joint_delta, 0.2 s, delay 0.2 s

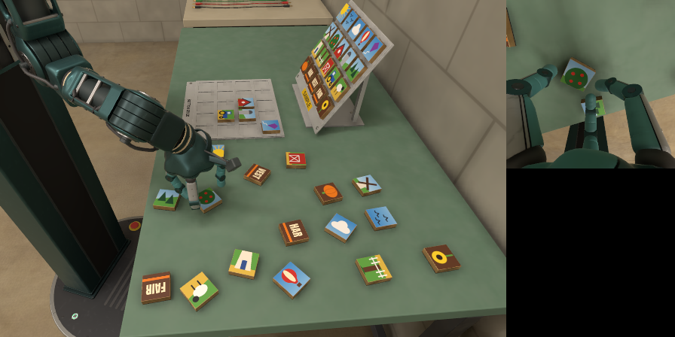R joints 25 -4 99 39 -88 101, 371 -59 861, 0 0 -100, -57 -82 0, 49, tips 0 -65 153, 15 8 151, -14 8 151. Torso joints 811. Base. Camera 603 -464 1378, -19 70 -69, 96 27 1

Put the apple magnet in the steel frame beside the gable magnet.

R498502449502539470500t500500500i500500500m500500500 B500500500
